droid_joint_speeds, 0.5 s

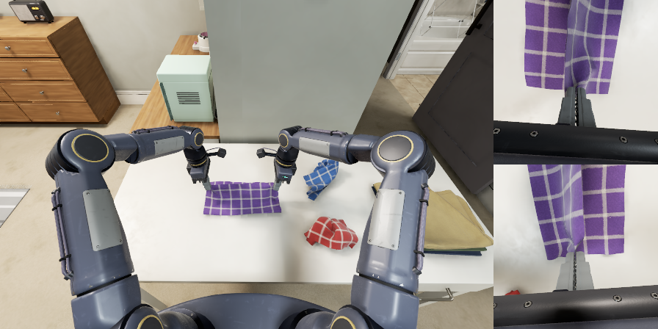R joints 11 62 30 74 -42 64 -58, 550 -111 882, -13 14 -98, 99 0 -13, 1. L joints 13 60 25 74 -38 63 -64, 551 148 882, -13 -14 -98, -99 0 13, 1. Torso joints 567. Base. Head 0 49. Camera 53 0 1578, 66 0 -75, 0 -100 0

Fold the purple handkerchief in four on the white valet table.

[-0.06, 0.29, -0.02, -0.47, 0.04, 0.23, -0.18, 1.00, -0.05, 0.30, -0.02, -0.47, 0.04, 0.24, -0.16, 0.99, 0.000, 0.000, 0.000, 0.000, 0.00, 0.00]
